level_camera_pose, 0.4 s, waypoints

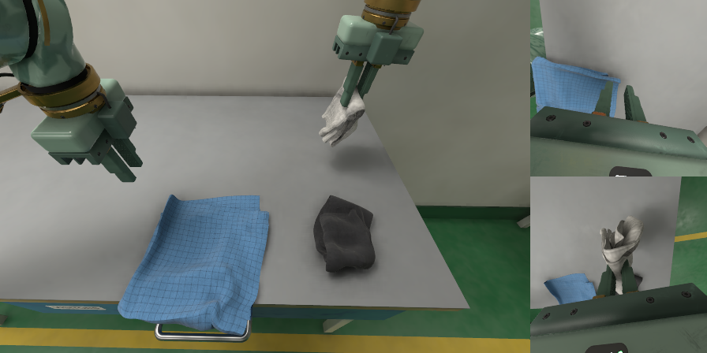R 160 203 376, -8 100 0, 100 8 3, 11. L -218 249 242, 0 100 9, 0 -9 100, 21. Base. Head 0 48. Camera 515, 0 74 67, 100 0 0
R540551344492600500600508503011 L446562311500600509500491600021 B500500500 E500500

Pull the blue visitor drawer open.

R540549343493600499600507503006
